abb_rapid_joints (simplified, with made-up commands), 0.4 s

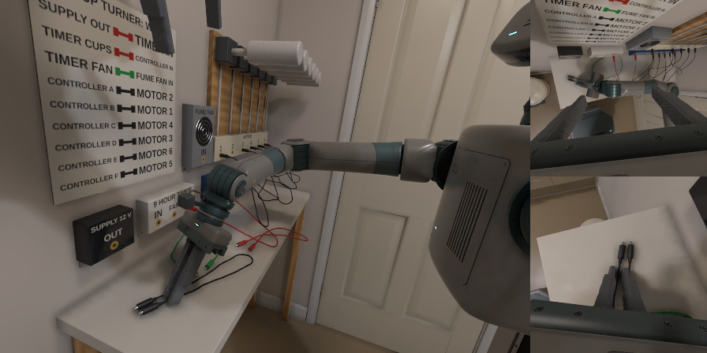R joints 84 9 -94 91 -106 59 21, 626 161 17, 20 42 -88, 90 -43 0, 13. L joints -31 144 58 82 150 -77 41, 594 165 514, 18 -49 -85, 0 -87 50, 128. Torso joints 655. Base. Camera 336 510 403, 31 -92 -25, -93 -34 10
T_ROB_R: MoveAbsJ [83.8,9.4,-94.2,91.4,-105.9,58.5,20.8], v10, fine, tool0;
T_ROB_R: g_MoveTo 13.5;
T_ROB_L: MoveAbsJ [-31.3,144.2,58.0,81.5,149.8,-77.4,41.0], v10, fine, tool0;
T_ROB_L: g_MoveTo 128.0;
Set_torso [654.6];
Set_base [0.0,0.0,0.0];

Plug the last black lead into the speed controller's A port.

T_ROB_R: MoveAbsJ [83.8,9.3,-94.8,91.2,-106.1,57.8,21.0], v10, fine, tool0;
T_ROB_L: MoveAbsJ [-31.4,144.2,58.0,81.3,149.8,-77.5,40.8], v10, fine, tool0;
Set_base [-0.1,0.0,0.0];
